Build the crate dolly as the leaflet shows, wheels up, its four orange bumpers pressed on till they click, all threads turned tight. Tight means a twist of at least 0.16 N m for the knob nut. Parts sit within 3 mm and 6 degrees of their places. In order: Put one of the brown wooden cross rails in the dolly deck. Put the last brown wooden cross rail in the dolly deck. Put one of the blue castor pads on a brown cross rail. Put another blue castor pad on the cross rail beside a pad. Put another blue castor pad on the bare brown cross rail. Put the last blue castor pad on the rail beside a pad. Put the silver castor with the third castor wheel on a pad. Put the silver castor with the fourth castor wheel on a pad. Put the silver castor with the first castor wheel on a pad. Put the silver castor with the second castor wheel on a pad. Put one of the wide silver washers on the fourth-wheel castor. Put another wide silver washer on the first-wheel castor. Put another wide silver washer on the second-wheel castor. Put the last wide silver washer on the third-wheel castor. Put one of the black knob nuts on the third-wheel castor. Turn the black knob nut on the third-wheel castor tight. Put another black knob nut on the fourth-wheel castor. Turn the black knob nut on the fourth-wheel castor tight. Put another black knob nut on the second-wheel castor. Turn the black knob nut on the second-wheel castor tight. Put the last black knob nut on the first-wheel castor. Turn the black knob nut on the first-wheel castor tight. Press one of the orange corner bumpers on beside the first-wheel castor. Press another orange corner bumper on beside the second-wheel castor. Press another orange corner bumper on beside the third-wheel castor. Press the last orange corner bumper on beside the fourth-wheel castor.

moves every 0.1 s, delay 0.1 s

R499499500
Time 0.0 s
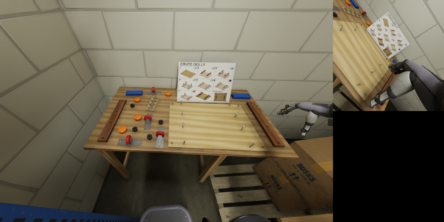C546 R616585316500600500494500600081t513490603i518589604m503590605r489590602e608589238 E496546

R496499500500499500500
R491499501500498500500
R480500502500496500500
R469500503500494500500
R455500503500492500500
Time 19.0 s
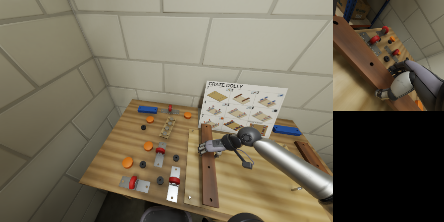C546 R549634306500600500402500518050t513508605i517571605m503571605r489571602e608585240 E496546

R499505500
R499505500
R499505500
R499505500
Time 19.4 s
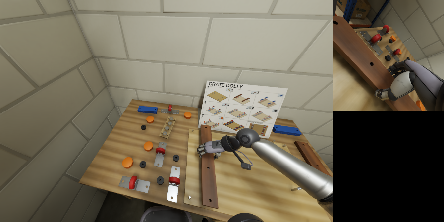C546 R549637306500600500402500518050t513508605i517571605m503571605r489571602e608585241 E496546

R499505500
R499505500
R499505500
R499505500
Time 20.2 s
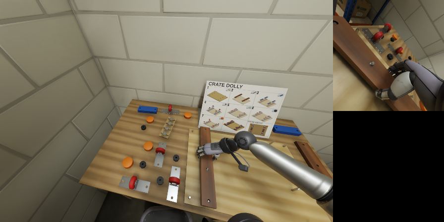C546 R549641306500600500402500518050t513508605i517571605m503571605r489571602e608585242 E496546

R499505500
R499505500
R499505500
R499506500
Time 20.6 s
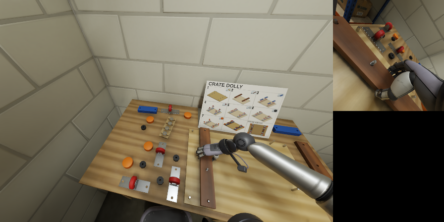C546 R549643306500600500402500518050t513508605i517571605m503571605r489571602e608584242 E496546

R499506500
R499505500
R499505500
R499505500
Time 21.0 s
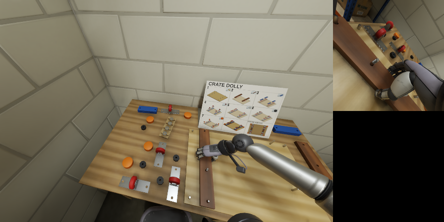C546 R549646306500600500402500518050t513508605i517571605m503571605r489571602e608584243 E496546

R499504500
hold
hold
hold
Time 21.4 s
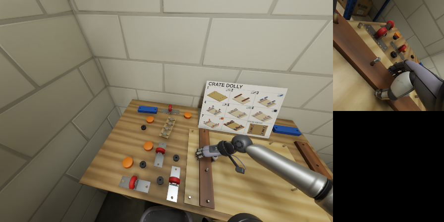C546 R549647306500600500402500518051t513508605i517571605m503571605r489571602e608584244 E496546

E492502
E470507
E437515
E403522
E377528
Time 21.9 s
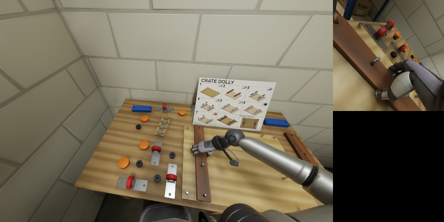C547 R541647311500600500400500508051t513508605i517571605m503571605r489571602e607583255 E491547

E366530
E372529
E393525
E427517
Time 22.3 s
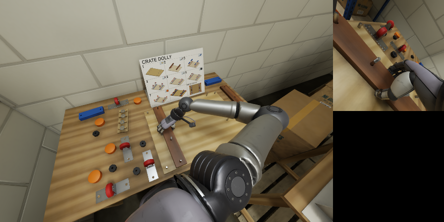C554 R494644322500600500410500457050t513508605i517571605m503571605r489571602e580581307 E460554

hold
hold
hold
hold
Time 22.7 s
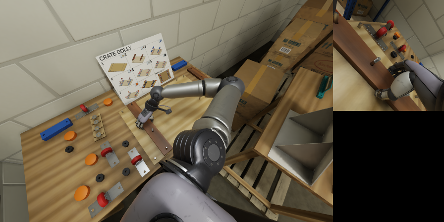C557 R472643318500600500423500436050t513508605i517571605m503571605r489571602e559580325 E446557

hold
hold
R499499500
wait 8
R500501499t499517498i500491499m500495499r501497500
R500502499t500504500i500498500m500499500r500499500
Rt500499500i500501500m500501500r500501500
Rt500498500i500502500m500502500r500503500
R500500500t500497500i500503500m500504500r500504500
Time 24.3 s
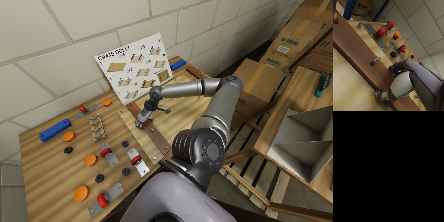C558 R472643318500600500424500435053t513506605i517572605m503572605r489572602e558580325 E446557

Rt500494500i500505500m500506500r500506500
R500495499t500489500i500511500m500510500r500510500
R500489499499500500500t500491500i500508500m500507500r500507500
R502478501499502500500t500495500
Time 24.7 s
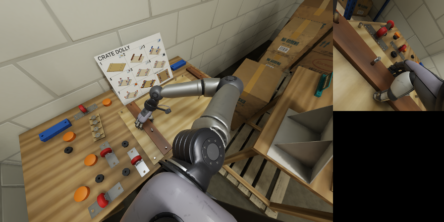C558 R472643318500600500424500435065t513500605i517578605m503578605r489579603e558580325 E446557

R505468505500505500500
R512464512500511500500t500501500
R519466518500518500500
R528477526500526499500
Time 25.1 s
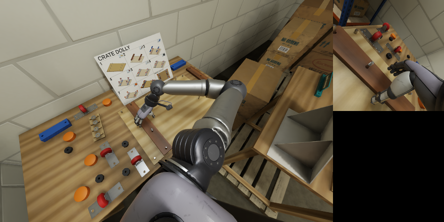C558 R474634320500600500420500440075t513495605i517583605m503582605r489583603e563583321 E446557

R535487532500532499500
R540495536500536499500
R542498538500538499500
R542499539500539499500
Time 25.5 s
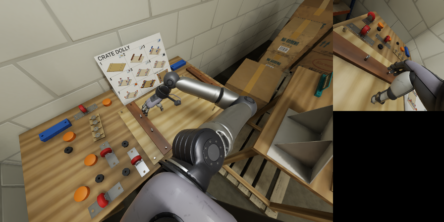C558 R485628330500600499404500471074t513496605i517583605m503582605r489583603e572592309 E446557

R542500540500539499500e515513466
R542500540501539500500e511511470
R542500540501539500500e509508474
R542500539501539499500e506506480
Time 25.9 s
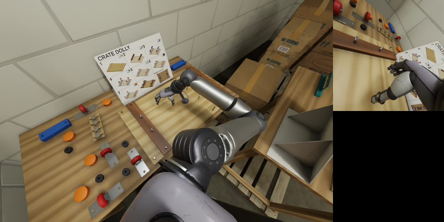C558 R500628344500600499402500518074t513496605i517583605m503582605r489583603e578597296 E446557

R542499539500539499500
R542500540500539499500
R542499540500539500500
R542499540501538500500
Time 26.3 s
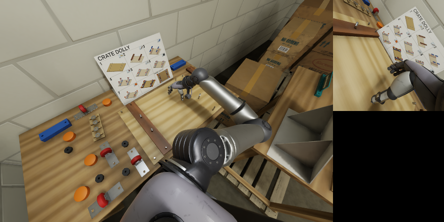C558 R515628358500600499420501561074t513496605i517583605m503582605r489583603e580598290 E446557

R542499539501538499500e499500503
R542500539501539499500e497500508
R541500540500539499500e496499512
R541500540500539499500e494497517
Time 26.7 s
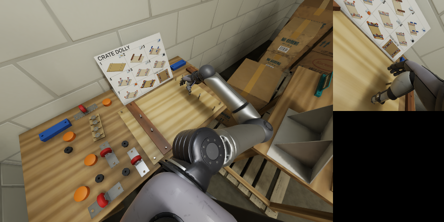C558 R530628372500600499456501590074t513496605i517583605m503582605r489583603e580598291 E446557

R541499540500539499500
R542499540501539499500
R542499540501539499500
R541499540501539499500
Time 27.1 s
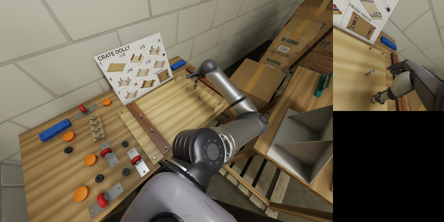C558 R545628387500600499502501600074t513496605i517583605m503582605r489583603e578596297 E446557

R541500540500539499500
R540501539500539499500
R539504537500537499500
R534510533501533499500
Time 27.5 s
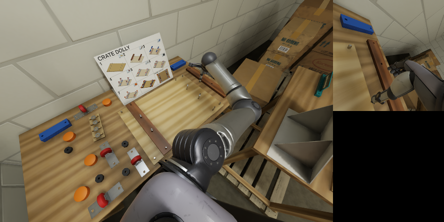C558 R560628400499600499547501588074t513496605i517583605m503582605r489583603e573591308 E446557

R528517528501527499500
R520523520500520499500
R513525513500513499500
R507521506501507499500
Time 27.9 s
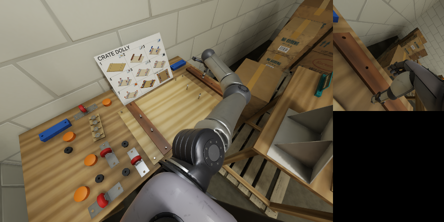C558 R570634411500600499575501567074t513496605i517583605m503582605r489583603e564584320 E446557

R503514501
R501507499
hold
hold
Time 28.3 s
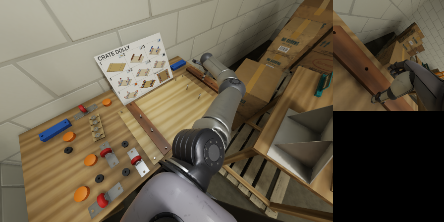C558 R573640413500600500579500562074t513496605i517583605m503582605r489583603e560582323 E446557

hold
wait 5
R499500497
R499502497500500501500
R499509496e500505500
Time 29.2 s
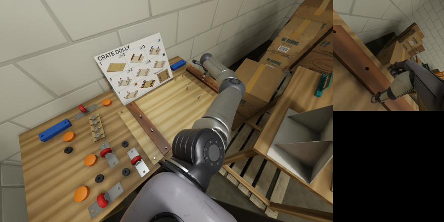C558 R573641412500600500578500562074t513496605i517583605m503582605r489583603e560582323 E446557

R499514497t500504500i500495500m500496500r500497500
R499516497t500505500m500495500r500496500
R499513498i500495500m500495500
Rt500504500i500495500m500495500r500496500
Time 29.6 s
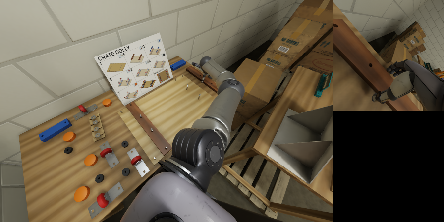C558 R572646412500600499578501562066t513500605i517578605m503579605r489580602e560583323 E446557

Rt500504500i500495500m500495500r500496500
Rt500504500i500495500m500495500r500496500
Rt500504500i500495500m500495500r500496500
Rt500504500i501500500m500499500r500496500
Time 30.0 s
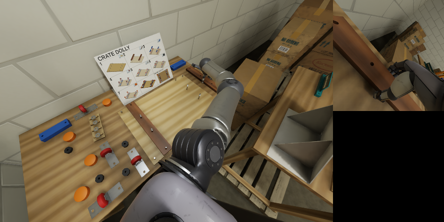C558 R572647412500600500578501562057t513504605i517573605m503574605r490575602e559583323 E446557

Rt500504500i500501500m500501500r500496500
Ri500497500m500499500r500493500
Rt500513500i500491500m500495500
Rt501522497i500486499m500492499r500497500
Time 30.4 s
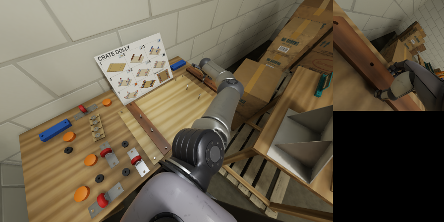C558 R572647412500600500578501562054t513506605i518572605m503573605r489571603e560583323 E446557

R500499499500501500500t501525497i500487499r500497499
Rt501526496i499486499m500492499
hold
Rr500496500
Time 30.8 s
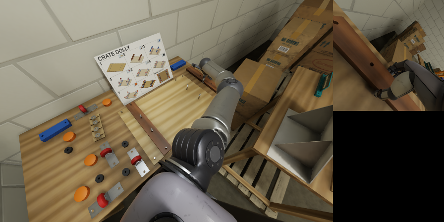C558 R573647412499600500579501561051t513507605i517570605m503571605r489571602e559582324 E446557

R499499498
hold
R497497496
R494492492
R487483485500499499500
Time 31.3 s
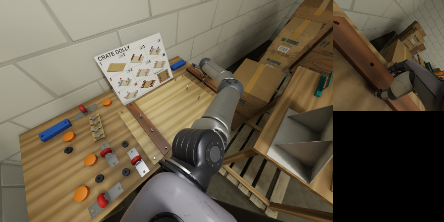C558 R572647412500600500579501561051t513507605i517571606m503571605r489571602e560583323 E446557

R480469477
R471457466501499499500
R463450456501499500500
R458452449501498500500
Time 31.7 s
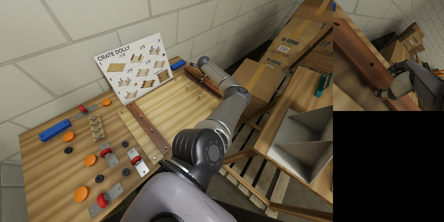C558 R566639405500600500578500562051t513507605i517571606m503571605r489570602e567587316 E446557

R455460446500498500500
R457473449
R461485455499498500500
R469494465e506499492
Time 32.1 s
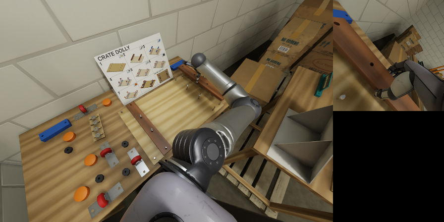C558 R552625388500600501577499564051t513507605i517570606m503571605r489570602e574590307 E446557

R478498475e504497496
R486500485
hold
R497499497t499525495i500486498
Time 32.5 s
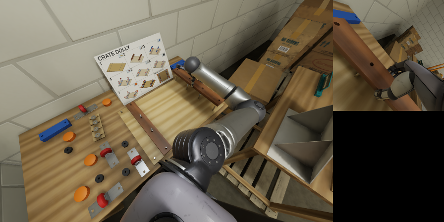C558 R544623378500600501576499565051t513507605i517570606m503571605r489570602e576590305 E446557

hold
hold
hold
hold
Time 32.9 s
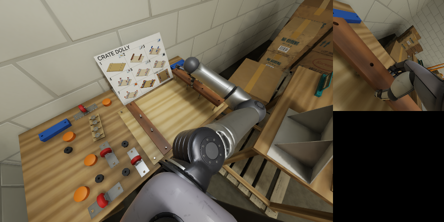C558 R543623377500600500576500565051t512507604i517570605m503571605r489571602e576590305 E446557

hold
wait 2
R498499500
R498500501
R498502501
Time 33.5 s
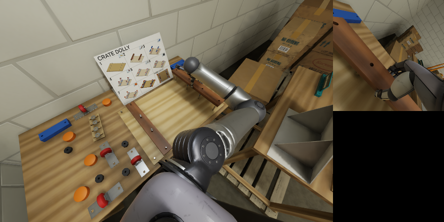C558 R543624377500600500576500565051t512507604i517570605m503571605r489571602e575590305 E446557

R499503500
R499504500
R500505499
R500505499
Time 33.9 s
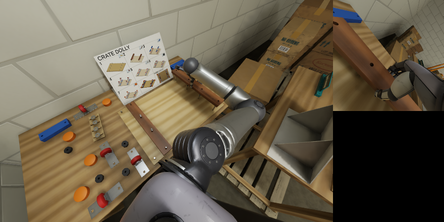C558 R543625377500600500576500565051t512507604i517570605m503571605r489571602e575589305 E446557

R500505499
R499505499
R499505500
R499505500
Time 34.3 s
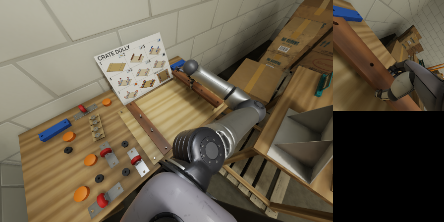C558 R543627377500600500576500565051t512507604i517570605m503571605r489571602e576590305 E446557

R499505500500499500500
R499505499
R499505499t501525496
R499505499
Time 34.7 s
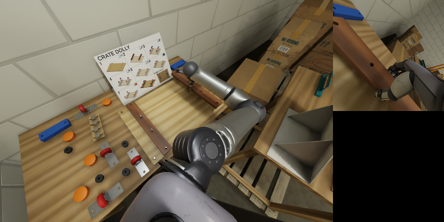C558 R543630378500600500576500565051t512507604i517570605m503571605r489571602e576590305 E446557

R499505499
R499505499
R499505499
R499505499
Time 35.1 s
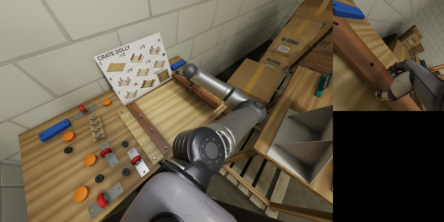C558 R543632377500600500576500565051t512507604i517570605m503571605r489571602e576590305 E446557

R499505499
R499505500
R499505500
R499505500
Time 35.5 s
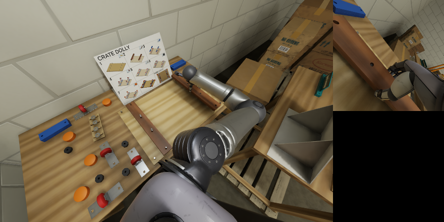C558 R543634377500600500576500565051t512507604i517570605m503571605r489571602e576590305 E446557

R499505499
R499506499
R499506499
R499505499
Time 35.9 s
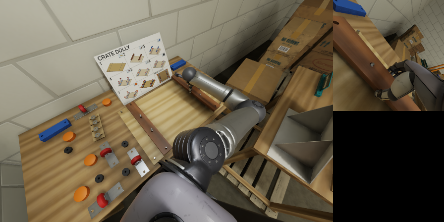C558 R543637378500600500576500565051t512507604i517570605m503571605r489571602e576590305 E446557

R499505499
R499505500
R500505500
R500505500
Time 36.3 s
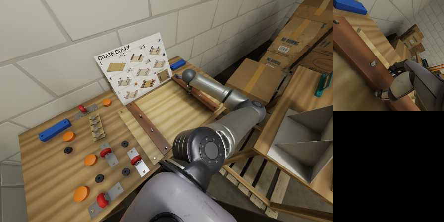C558 R543639377500600500576500565051t512507604i517570605m503571605r489571602e576590305 E446557

R499505499
R499506499
R499505499
R499505499
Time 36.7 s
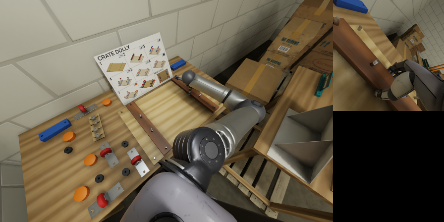C558 R543641377500600500576500565051t512507604i517570605m503571605r489571602e575590305 E446557

R499504500
R499503500
hold
hold
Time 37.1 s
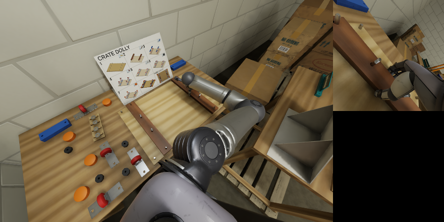C557 R543643378500600500576500565051t512507604i517570605m503570605r489571602e575590305 E446557

R499499500
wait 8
R499500500t500512499i500494499m500496499r500498500
R499501499t500499500i500501500m500501500r500501500
R499502499t500498500i500502500m500502500r500502500
Rt500497500i500503500m500503500r500503500
Rt500497500i500503500m500504500r500504500
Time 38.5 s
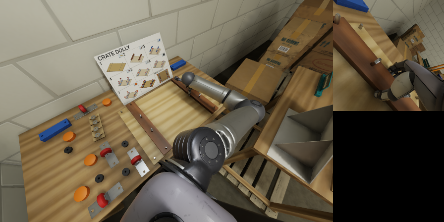C558 R543643378500600500576500565054t512505604i517572605m503572605r489572602e575590305 E446557

Rt500492500i500508500m500508500r500508500
Rt500491500i500509500m501509500r500510500
Rt500493500
Rt500497500
